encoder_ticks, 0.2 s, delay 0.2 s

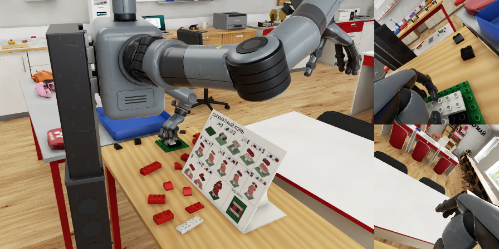R joints 61 85 -34 105 -100 80 -144, 549 -248 533, 1 0 -100, 100 0 1, 96, tips 17 -13 122, 29 106 123, 6 107 125, -18 107 121. L joints 0 62 -32 87 84 -90 -143, 277 442 29, -2 -1 -100, 87 49 -2, 7, tips 16 -30 105, 25 -63 107, 6 -44 66, -13 -41 59. Torso joints 769. Base. Camera -76 -977 760, 27 87 -40, 95 -30 0
2737,3017,1667,3247,910,2961,406,96,17,-13,122,29,106,123,6,107,125,-18,107,121,2047,2753,1682,3040,3009,1020,415,7,16,-30,105,25,-63,107,6,-44,66,-13,-41,59,769,0,0,2048

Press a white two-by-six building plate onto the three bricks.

2739,3018,1668,3247,912,2963,404,96,17,-13,122,29,106,124,6,107,125,-18,107,121,2028,2770,1695,3072,3020,1024,422,5,16,-31,105,25,-62,108,6,-44,66,-13,-42,58,767,0,0,2048
